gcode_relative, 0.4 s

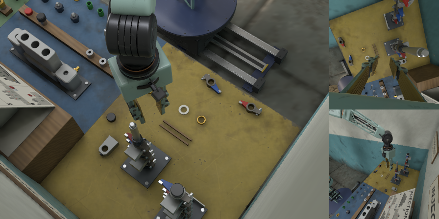R 858 516 233, 2 3 -100, 90 -44 1, 46. Camera 1136 861 1223, -28 -29 -91, -62 78 -6

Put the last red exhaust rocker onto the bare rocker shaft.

G91 G1 X-71.1 Y47.5 Z-35.1 A-0.5 B0.1 C7.4 S46.0
